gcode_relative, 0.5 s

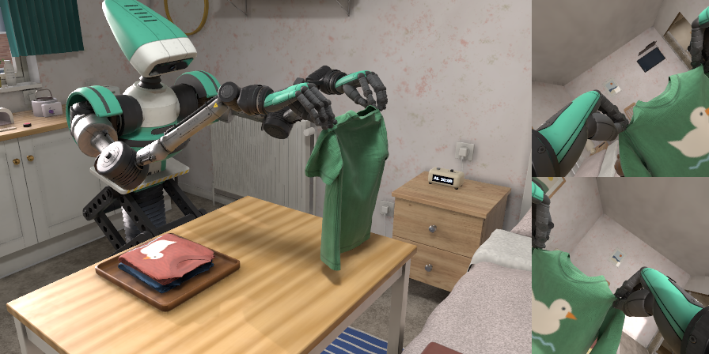R 793 -83 368, 75 19 -64, 62 16 77, 0, tips 15 42 125, 22 54 127, 4 51 126, -13 47 122, -28 49 109. L 792 125 367, 74 -20 -64, -63 14 -77, 0, tips 13 -44 124, 21 -48 125, 5 -51 126, -13 -47 122, -28 -49 109. Base. Camera 1342 -932 604, -61 72 -33, 77 64 -2

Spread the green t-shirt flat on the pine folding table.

T1 G91 G1 X-4.7 Y0.0 Z-9.3 A0.1 B0.2 C0.0 S0.0
T2 G91 G1 X-5.6 Y0.1 Z-8.3 A0.3 B0.5 C0.0 S0.0
